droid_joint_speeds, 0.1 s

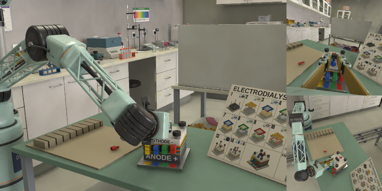R joints 38 64 56 57 106 -130, 883 -312 1007, 10 94 -32, 99 -11 0, 24. Torso joints 36. Base. Camera 1005 -1465 1397, -15 96 -23, 99 15 -3

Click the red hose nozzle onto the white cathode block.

[-0.02, -0.33, 0.30, -0.23, -0.26, 0.18, 0.86, 0.000, 0.000, 0.000, 0.00]
